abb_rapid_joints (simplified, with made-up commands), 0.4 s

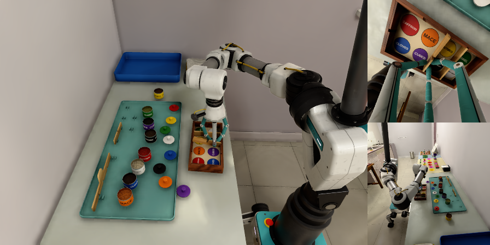R joints 90 61 -68 131 -85 103 -17, 376 -193 36, -9 0 -100, -6 -100 0, 11, tips 0 -12 199, 10 6 200, -10 6 200. Torso joints 169. Base. Camera 482 488 753, 2 -74 -67, -100 -3 0
MoveAbsJ [89.7,61.1,-67.9,131.0,-84.9,103.3,-17.0], v10, fine, tool0;
g_MoveTo 11.1;
Set_thumb [0.0,-11.9,199.4];
Set_index [10.5,6.5,199.7];
Set_middle [-10.0,5.8,199.6];
Set_torso [169.0];
Set_base [0.0,0.0,0.0];

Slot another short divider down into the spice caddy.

MoveAbsJ [89.8,61.0,-67.9,130.9,-84.7,103.4,-16.9], v10, fine, tool0;
g_MoveTo 2.3;
Set_thumb [0.0,-11.5,199.7];
Set_index [3.6,2.4,199.8];
Set_middle [-8.7,5.2,198.9];
Set_base [0.0,-0.1,0.0];
